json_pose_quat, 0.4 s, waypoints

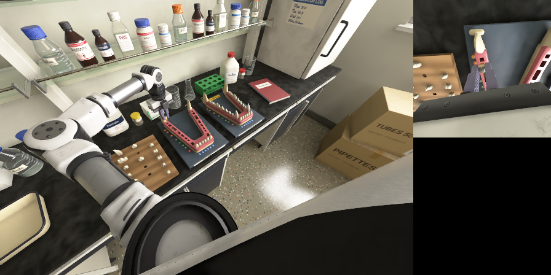R 810 -1 108, 0 0 -100, 46 -89 0, 14. Base. Camera 240 -25 611, 57 -21 -79, -34 -94 0
{"arm": {"position": [0.810, -0.001, 0.108], "rotation": [0.001, 0.971, 0.238, 0.000], "gripper": 0.014}, "base": [0.000, 0.000, 0.000]}

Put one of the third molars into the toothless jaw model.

{"arm": {"position": [0.809, -0.001, 0.081], "rotation": [0.002, 0.971, 0.238, 0.001], "gripper": 0.010}}
